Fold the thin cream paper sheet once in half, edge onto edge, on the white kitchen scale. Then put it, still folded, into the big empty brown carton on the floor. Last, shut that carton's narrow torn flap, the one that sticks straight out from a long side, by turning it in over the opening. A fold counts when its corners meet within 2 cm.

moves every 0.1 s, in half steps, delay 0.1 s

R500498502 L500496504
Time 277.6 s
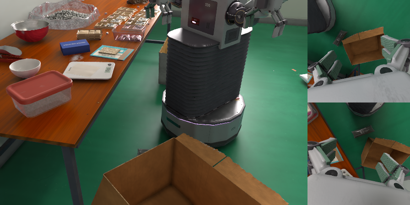C533 R508609597500600499565500424112e481567693 L605593513501600501564500424112e670552589

R500502504 L500500504
R500510504e502516496 L500510502e496514496
R500516502e502524496 L500518502e496522496
R500514502e504522496 L500516502e496520496
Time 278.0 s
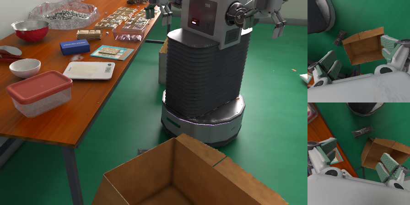C533 R508611597500600499564500424112e481568693 L605595513501600501564500424112e670553589

hold
hold
L500494504
hold
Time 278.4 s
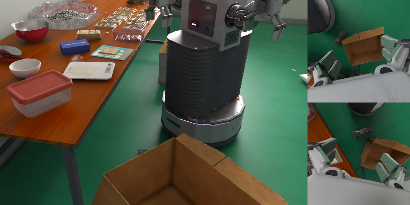C533 R508612597500600499565500424112e481570693 L605596513501600501564500424112e670556589

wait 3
L502498502
L504500500498498502500
L504502496498498504500
L505504493499498506500
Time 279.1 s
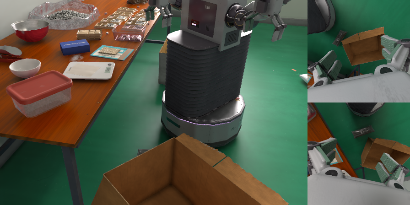C533 R508612597500600499565500424112e481570693 L606596512500600500565500424112e670556589

L505504493499498506500
L505506493499498506500e509518487
L507506491499496506500e510520485
L507510487499496508500e511520487
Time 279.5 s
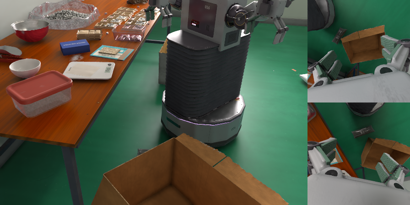C533 R508612597500600499565500424112e481570693 L607598510496600500566503425112e672559588

L506510485499496510500e513522487
L506514485499496510500e512526485
L506516483497494510500e514528484
L504518483497494510500e516532484
